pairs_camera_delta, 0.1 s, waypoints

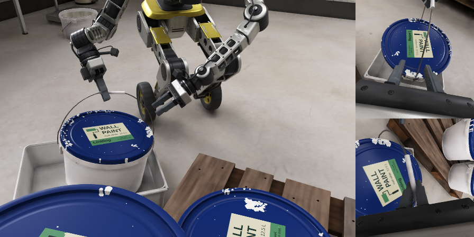R -241 -72 1040, 38 93 2, 38 -13 -92, 9. L -74 -36 1127, -82 58 5, -31 -51 80, 44. Camera 902, 1 -84 -54

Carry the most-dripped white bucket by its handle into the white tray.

R: position x=-56 y=+18 z=-7 rotation rx=+1.2 ry=+2.4 rz=-3.2 grip=-9 | L: position x=+61 y=-57 z=-38 rotation rx=+0.4 ry=+0.1 rz=+0.1
